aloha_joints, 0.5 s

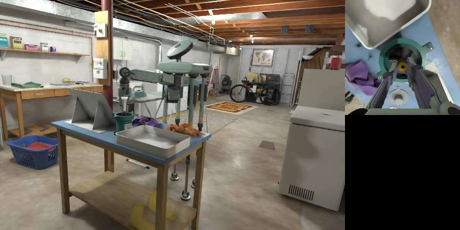R joints -40 115 87 79 66 97 -96, 789 -21 169, 0 0 -100, 83 -56 0, 22. Torso joints 587. Base. Camera 1850 999 478, -83 -50 -22, -53 85 5
[-0.707, 2.001, 1.526, 1.374, 1.151, 1.693, -1.683, 0.18, 0.587, 0.000, 0.000, 0.000]

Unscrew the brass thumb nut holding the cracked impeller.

[-0.711, 2.012, 1.539, 1.383, 1.140, 1.675, -2.727, 0.00, 0.588, 0.000, 0.000, 0.000]
